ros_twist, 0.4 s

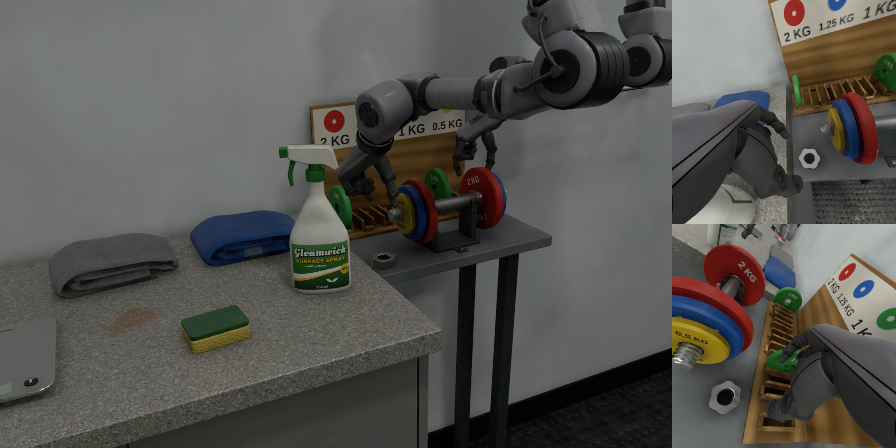R 308 -153 111, 0 0 -100, 62 78 0, 37, tips 15 11 124, 24 82 125, 5 44 74, -11 40 66, -27 37 60. L 244 238 152, -12 -28 -95, -99 -1 13, 36, tips 15 -11 124, 24 -82 126, 5 -43 74, -11 -40 66, -27 -37 60. Base. Camera -516 1016 529, 70 -61 -36, -67 -74 -5

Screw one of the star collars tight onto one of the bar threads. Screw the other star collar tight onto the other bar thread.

right_twist: {linear: {x: -0.026, y: 0.003, z: -0.029}, angular: {x: 0.00, y: 0.00, z: 0.00}}
right_gripper: {position: 0.037}
right_thumb: {thumb_x: 0.000, thumb_y: 0.000, thumb_z: 0.000}
right_index: {index_x: 0.000, index_y: 0.000, index_z: 0.000}
right_middle: {middle_x: 0.000, middle_y: 0.000, middle_z: 0.000}
right_ring: {ring_x: 0.000, ring_y: 0.000, ring_z: 0.000}
right_little: {little_x: 0.000, little_y: 0.000, little_z: 0.000}
left_twist: {linear: {x: 0.017, y: -0.020, z: -0.053}, angular: {x: 0.09, y: -0.08, z: -0.23}}
left_gripper: {position: 0.037}
left_thumb: {thumb_x: 0.000, thumb_y: 0.000, thumb_z: 0.000}
left_index: {index_x: 0.000, index_y: 0.000, index_z: 0.000}
left_middle: {middle_x: 0.000, middle_y: 0.000, middle_z: 0.000}
left_ring: {ring_x: 0.000, ring_y: 0.000, ring_z: 0.000}
left_little: {little_x: 0.000, little_y: 0.000, little_z: 0.000}
cmd_vel: {linear: {x: 0.000, y: 0.000}, angular: {z: 0.000}}
